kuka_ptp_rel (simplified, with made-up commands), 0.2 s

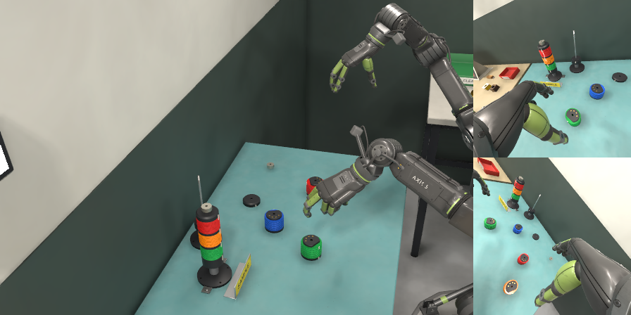R joints 155 47 -111 84 108 -92 33, 442 -278 1158, 0 0 -100, 100 0 0, 96, tips 15 -12 123, 21 106 124, 4 106 125, -13 107 122, -28 104 102. L joints 111 27 -86 78 79 -76 71, 610 72 995, 6 -31 -95, -98 -19 0, 89, tips 15 5 124, 24 -99 126, 6 -99 125, -10 -40 66, -22 -39 60. Torso joints 223. Base. Camera 888 1079 1798, -5 -85 -53, -99 9 -6

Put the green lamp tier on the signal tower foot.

L: PTP_REL {A1 -4.46, A2 -0.46, A3 -1.15, A4 1.70, A5 -4.71, A6 4.34, A7 5.81}
L: GRIP(89.4)
